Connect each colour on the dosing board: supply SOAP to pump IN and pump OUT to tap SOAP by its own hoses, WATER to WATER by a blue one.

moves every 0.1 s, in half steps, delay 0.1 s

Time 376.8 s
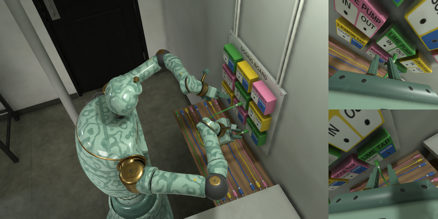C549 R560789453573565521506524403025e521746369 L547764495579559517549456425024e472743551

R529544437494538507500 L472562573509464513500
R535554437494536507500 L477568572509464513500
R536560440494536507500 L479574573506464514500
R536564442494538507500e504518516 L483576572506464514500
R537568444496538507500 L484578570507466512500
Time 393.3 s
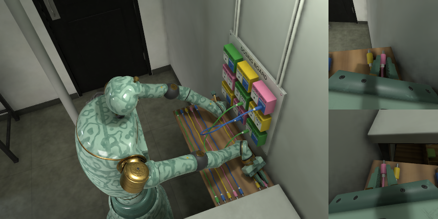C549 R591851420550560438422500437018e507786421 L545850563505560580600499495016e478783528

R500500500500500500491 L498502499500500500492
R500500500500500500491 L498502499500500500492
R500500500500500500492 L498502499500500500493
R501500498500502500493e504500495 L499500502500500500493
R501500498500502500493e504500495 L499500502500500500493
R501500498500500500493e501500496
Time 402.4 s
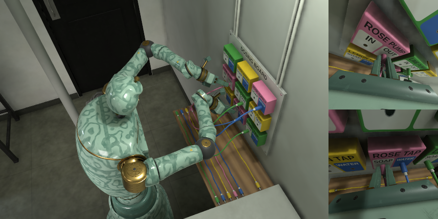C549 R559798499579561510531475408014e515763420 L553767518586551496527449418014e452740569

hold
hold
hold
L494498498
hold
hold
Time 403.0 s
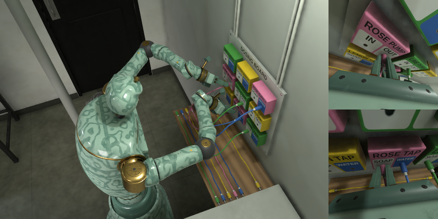C549 R559798499579560510531475408014e515763420 L553767518586551497527449418014e451741569

R492498498498500501510 L494498498500500500510
hold
R496498499500500500500
hold
R496496499 L494496500
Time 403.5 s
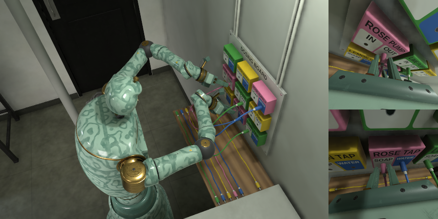C549 R558798499579561510531474409024e515763420 L552767518586551497527449418024e451741569

R486488498 L484490499
R468474495502502501500 L472482504502498501500
R448460491503504503500 L463478512501496502500
R431448488506506508500 L462478522501494504500
R417438486509510511500 L467486534503490505500
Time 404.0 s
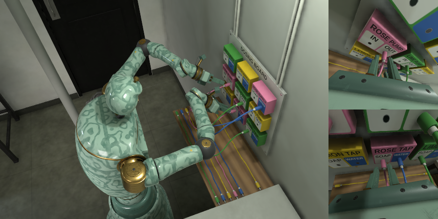C549 R550792497578562510530477408024e515761420 L546764520586552499529450418024e448739571

R411436483513514512500 L474494540502486507500
R407438477513516514500 L478504546504482507500
R402442472512516516500e497406503 L482512547504482507500
R402450465510518515500e489370495 L485520546504482509500
R402460451508520515500 L486528548504480509500
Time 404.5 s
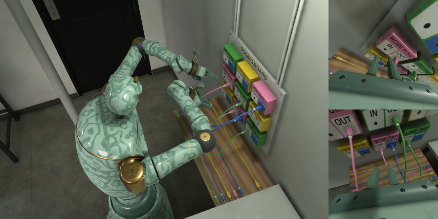C549 R526776491571570509521492403024e516748420 L540764531581557512543454422024e441738574

R406472437508522517500 L486534548504480507500
R414488425508524517500 L489542547504478509500
R427506414506526516500 L492548548505476510500e507502498
R444524405506528514500 L494554548505476510500
R464540402505530512500e503472455 L496554549505476510500
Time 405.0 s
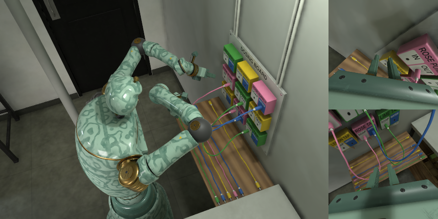C549 R504773473563578502501501400024e511720414 L537776544572563530561462431024e441739574

R488552405504530509500e513498454 L497554545504478509500
R508564409502530509500e525520449 L498554543504478509500
R524572411502528507503e529534444 L499552539504478509503
R535574416503526505500e531546438 L500548535504480509500
R541572424503524503500e531556436 L501546534504482507500
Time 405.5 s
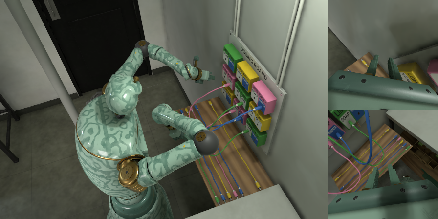C549 R505789448556582490476505403027e515721400 L537790556559567545577470445027e445743573

R545572430504522501500e526564431 L501546532504482507500
R547574432504520501500e522574423 L499544531504482507500
R552574434504520501500 L499546527504484507500
R558572438504520499500 L500544527505484506500
R559570440505520497500 L499544527505482506500
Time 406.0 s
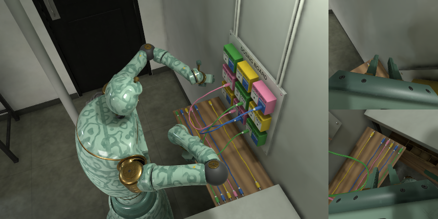C549 R518809430552584483457508410027e522740380 L537803565546569556587477457027e450747570

R564570444505520497500 L499544525504482507500
R570572445505520497500 L498548520504482507500
R575568451503520497500 L499550518504482507500
R577564456501522496500 L497550516504482507500
R583560464499522496500 L497552512507482506500
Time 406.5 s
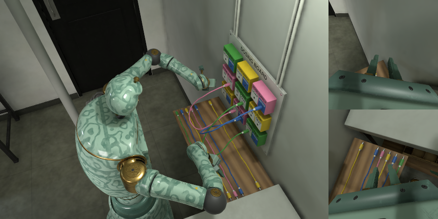C549 R539831414549583474439512422027e518760360 L537818571529569566595485473027e459754565

R589558472497522495500 L496554505508480507500
R595550482493524494500 L496554499508480509500
R598540493487526494500 L494554492508480509500
R598530508481526492500 L494554484508478507500e542534448
R594518521477524493500 L494552477508478507500
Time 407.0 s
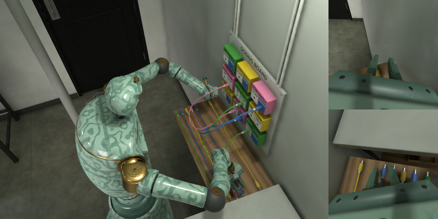C549 R564844409545577455423508437027e520769372 L536833571511565575599493492027e470763553

R585508531475522493500 L496546472508480509500
R569498537473518492500 L498538470508482509500
R550494535478514491500 L500528473507486506500
R531492528483510493500 L498520479505490504500
R517492520491506495500 L498510487503494503500
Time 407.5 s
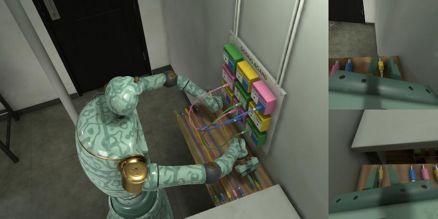C549 R581844416539562432413500450027e517778404 L536842564495561579600499507027e478773538

L500504494
hold
hold
hold
hold
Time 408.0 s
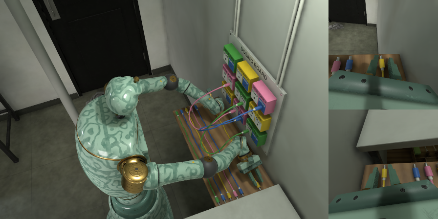C549 R582844418539561431413500451027e516778407 L536843563494560580600500508027e478774537

hold
R499496502498500499500 L500498500
L502498501
hold
hold
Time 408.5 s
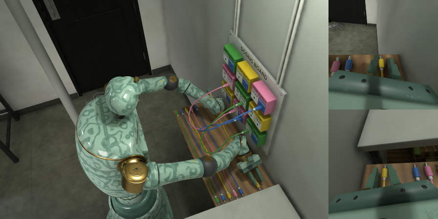C549 R582843418539560430413500451027e516778408 L536843563494560580600500508027e479774536

hold
hold
hold
R499504502 L498506499500498500500
R499512502502500501500 L499512498500496500500
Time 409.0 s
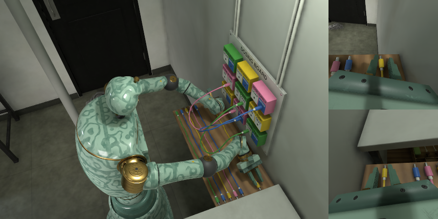C549 R582844418539560430413500451027e516779408 L536843563494560580600500508027e479774536

R499520502 L499520498
R500524500 L498524499
R498528499 L498526499
R500524500 L498524499
R500514500 L500514500
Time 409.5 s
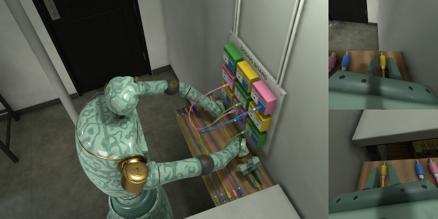C549 R582850418539561431413500451027e512784414 L536850563492560580600500510027e479780531

hold
R498500499
R498500499500500500473 L498500499500500500472
hold
hold
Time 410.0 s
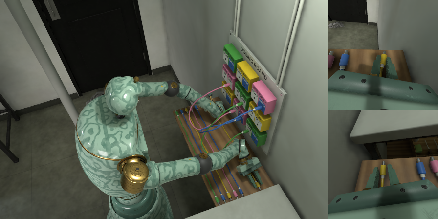C549 R582851418539561431413500451015e511784415 L536850563492560580600500509015e479780531

hold
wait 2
R498490501 L499490498
R497480503 L499480496498500499500
R500468506502498499500 L501468490497502497500
R502464507509494498500 L504464485493504496500
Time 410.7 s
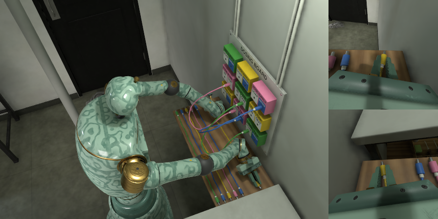C549 R582848419540561431413500450015e514781411 L536848562493561579600500509014e479777534

R512474503517488499500 L509474482485508494500
R521488500523484498500 L516488482478510489500
R521496500530482498500e520468431 L519498485472514488500e486472540
R516496501531480501500 L520500487468516489500
R503494503532478503500 L516500488470516489500
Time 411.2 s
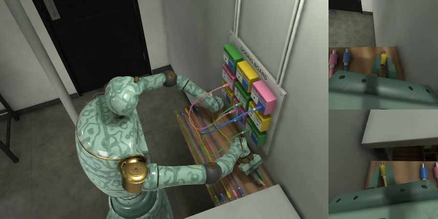C549 R585844420547570447419510442015e519774396 L539844558504572569600494501014e476771542

R491492504530476503500 L510498488472516490500
R470490504529474502500 L495496488473518492500
R447488503528472504500 L481496488475520493500
R422484502524472505500 L467496486479520492500
R404484501517472505500 L453494484481520492500
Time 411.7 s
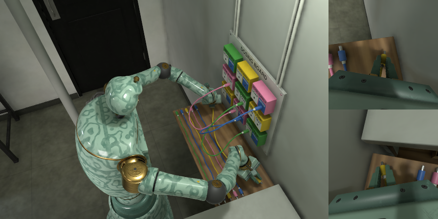C549 R580843421553582479434525430015e520768372 L540844555520586547598484488014e468767555

R394480500513474506500 L443490481485520494500
R392472500508476507500e479478436 L440484483490518493500
R396460501504478509500 L440478483493518494500
R401450503497480510500 L445470482497516497500
R408438507495480511500 L449462483499516498500
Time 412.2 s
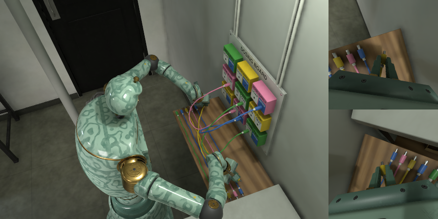C549 R553836421551586502450531419015e514763352 L526841550533589532593475472014e451764569

R417428507493482510500 L455456483499516496500e458476523
R425418507488484511500 L461448483501516496500e460470522
R433412510486484511500 L466440482503514497500
R440408512486484511500 L472436483503514497500
R447402512487486509500 L477432485503514497500
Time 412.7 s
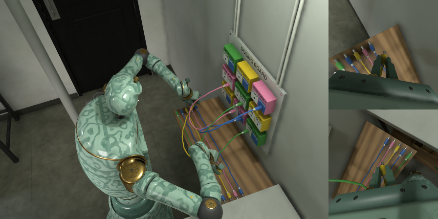C549 R531816423543590504462522410015e514751350 L515828545541587527587472459014e440757576

R450400513486486506500 L481430486503514497500
R456398514487486502500 L487428486504514495500
R460396515487486500500 L492424485504514495500
R463394519488486499500 L496418484504514495500
R469392520488484497500 L503414484504514495500
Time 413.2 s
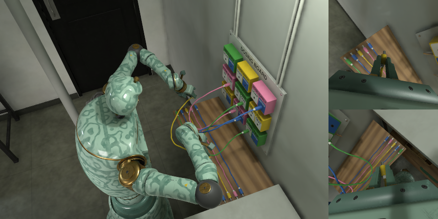C549 R519789427539592499474510404015e513729357 L510809541548585523579469447014e432751578

R476392524489484495500 L508412481502516494500
R485394531492484491500 L513410477502516492500e499464498
R493394538493482488500 L520406475503516490500e509460492
R506398543496482486500 L526404468503516490500
R518406551498482485500 L532404461503516488500
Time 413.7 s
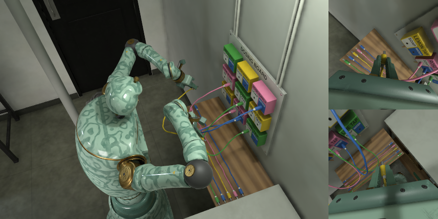C549 R514758435547588498491503400015e504706366 L514782534558580517567466434014e432739577

R534422556501480482500 L541406453502516486500
R547440560502480480500 L549408447503518484500
R559468555504482480500 L552418442503516484500
R568492551504482480500 L556424437501516484500
R578522541504482480500 L559432434499516483500e550470465
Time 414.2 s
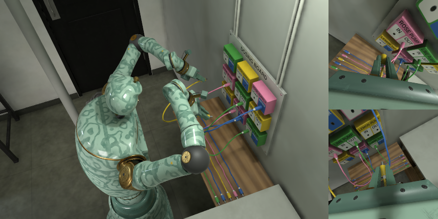C549 R525742450560580507508503400015e508707376 L526758520569572509552460424014e444730570

R584544535502484480500 L561440434499514483500
R585562529501484482500 L558446436499512481500
R583572524503486484500 L555456439499510483500
R582574520503488484500 L552462444498510485500
R580572519503488484500 L548466449498510487500
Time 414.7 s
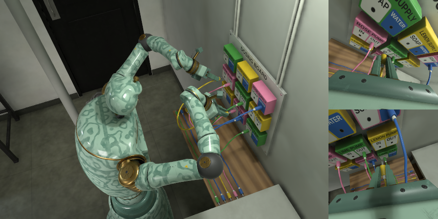C549 R545754458569571517522502402015e517725378 L540744505579562501538454420014e455725562

R572560519502490486500 L545474461497508489500
R562546516503492490500 L541482474498506491500
R543528510 L531490488500502494500
R524512505 L517494499
R510504503501500498500 L506498502
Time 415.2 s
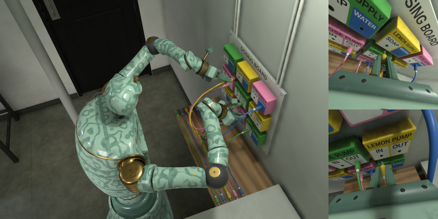C549 R563768463573564523530500405015e522743378 L552738495583555495528450418014e463726554

hold
hold
hold
hold
R498498499
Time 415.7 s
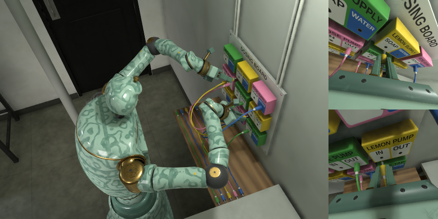C549 R564769463574564523530500405015e522743378 L552738496584555496528450418014e463726555

hold
hold
R499498498
hold
R498498499
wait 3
